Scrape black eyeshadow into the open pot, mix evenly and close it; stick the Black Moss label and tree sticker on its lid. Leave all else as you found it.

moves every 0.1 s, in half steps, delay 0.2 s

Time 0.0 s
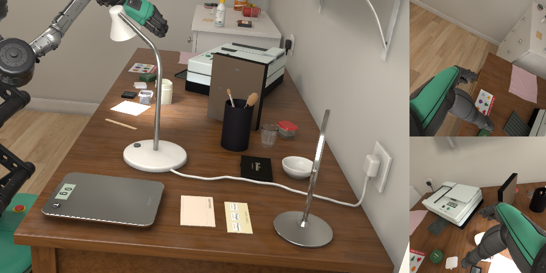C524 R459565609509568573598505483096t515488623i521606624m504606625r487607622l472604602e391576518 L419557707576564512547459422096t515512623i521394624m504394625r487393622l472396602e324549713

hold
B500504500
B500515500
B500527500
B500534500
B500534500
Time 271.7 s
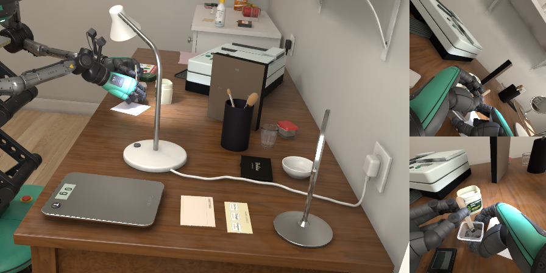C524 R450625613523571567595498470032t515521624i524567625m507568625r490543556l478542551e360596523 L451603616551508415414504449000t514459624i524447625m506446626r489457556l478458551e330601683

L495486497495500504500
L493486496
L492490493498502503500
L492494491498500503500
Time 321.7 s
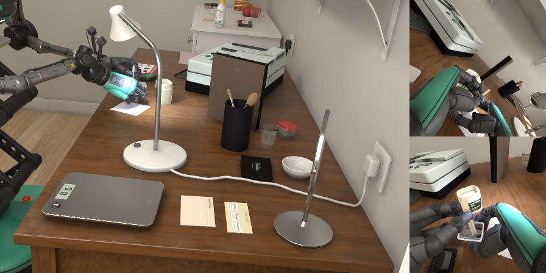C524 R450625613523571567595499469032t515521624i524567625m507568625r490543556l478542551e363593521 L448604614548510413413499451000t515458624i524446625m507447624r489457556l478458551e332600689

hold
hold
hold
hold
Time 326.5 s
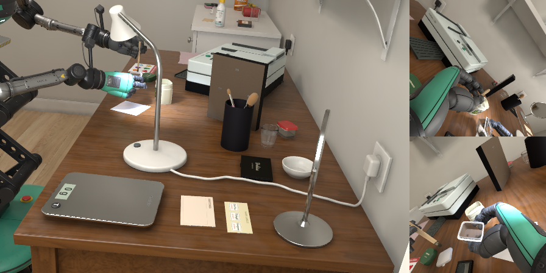C524 R450613613530534589595499469032t515521624i524567625m507568625r490543556l478542551e351597520 L449590641548510413413499451000t515458624i524446625m506446625r489457556l478458551e331584713

R501490498532500488500
R500490500531502490500
R500490500531502490500
R498490499531500490500
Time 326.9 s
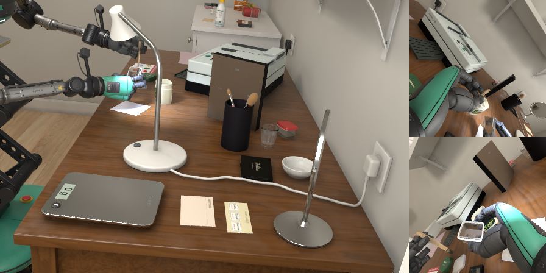C524 R450610612531512594595499469032t515521624i524567625m507568625r490543556l478542551e344601527 L450590641548510413413499451000t515458624i524446625m506446625r489457556l478458551e331584712

R500490500531500490500
R500492500523500492500
R500496500515500495500
R500498500508500498500
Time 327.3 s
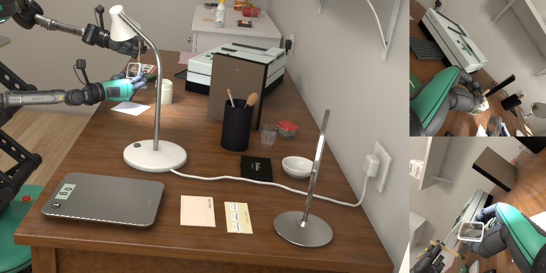C524 R450607613531485594595499468032t515521624i524567625m507568625r490543556l478542551e340604536 L450590641548510413413499451000t515458624i524446625m506446625r489457556l478458551e331584712

hold
hold
hold
hold
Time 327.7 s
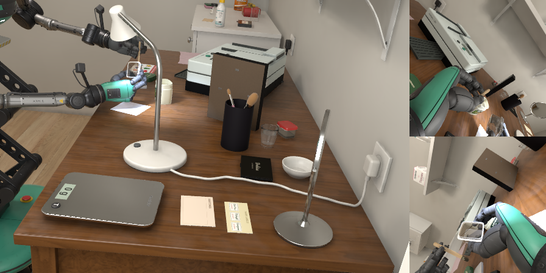C524 R450606612531480593595499468032t515521624i524567625m507568625r490543556l478542551e339605539 L450590641548510413413499451000t515458624i524446625m506446625r489457556l478458551e331584712

hold
hold
hold
hold
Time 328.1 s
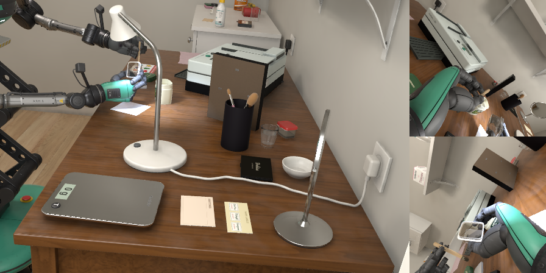C524 R450606612531480593595499468032t515521624i524567625m507568625r490543556l478542551e339605539 L450590641548510413413499451000t515458624i524446625m506446625r489457556l478458551e331584712

hold
R500504500485500505500
R500508500472500509500
R500510500466500511500
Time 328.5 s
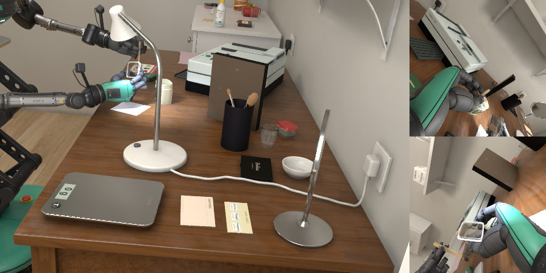C524 R450606613531481593595500468032t515521624i524567625m507568625r490543556l478542551e339605539 L450590641548510413413499451000t515458624i524446625m506446625r489457556l478458551e331584712

R500510500464500511500
R500510500464500511500
R499510502466500511500e535478451
R499510502466500511500e543474453
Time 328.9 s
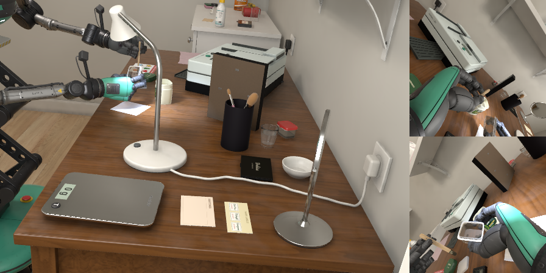C524 R450610613532509594595499468032t515521624i524567625m507568625r490543556l478542551e342602530 L450590641548510413413499451000t515458624i524446625m506446625r489457556l478458551e331584712

R502510501464500511500
R501510503464500511500
R500512504465500512500
R500518504465498512500 L500498500
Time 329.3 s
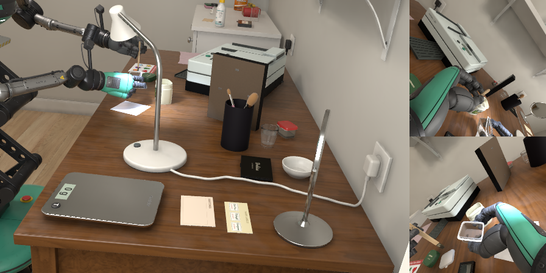C524 R450614613530536588595499468032t515521624i524567625m507568625r490543556l478542551e350597520 L450590641548510413413499451000t515458624i524446625m506446625r489457556l478458551e331583712

R501526503465498512500 L499498495
R501528503465500512500 L500502468
R500526504466500511500e538490510 L502504441501500498500
R501522503477500508500e526492508 L501504427
